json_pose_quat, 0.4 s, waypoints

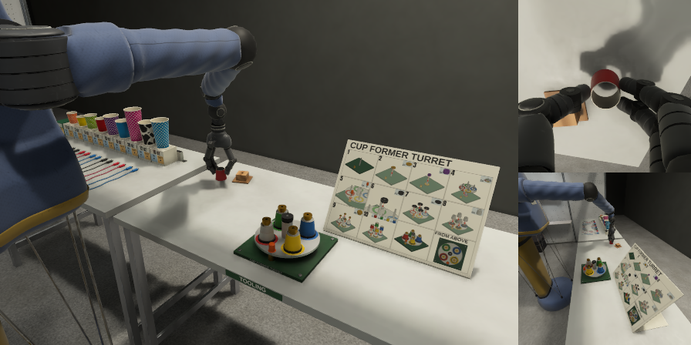R 884 56 64, 0 0 -100, -18 98 0, 37, tips 0 -31 177, 15 29 178, -15 28 178. Base. Camera -247 -944 710, 75 53 -40, 57 -82 -2
{"arm": {"position": [0.884, 0.056, 0.064], "rotation": [0.002, -0.089, 0.996, 0.000], "gripper": 0.037, "thumb": [0.000, -0.031, 0.177], "index": [0.015, 0.029, 0.178], "middle": [-0.015, 0.028, 0.178]}, "base": [0.000, 0.000, 0.000]}

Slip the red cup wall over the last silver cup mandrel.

{"arm": {"position": [0.830, -0.021, 0.088], "rotation": [-0.001, -0.203, 0.979, 0.000], "gripper": 0.033, "thumb": [0.000, -0.028, 0.176], "index": [0.015, 0.026, 0.178], "middle": [-0.015, 0.027, 0.178]}, "base": [0.000, 0.000, 0.001]}
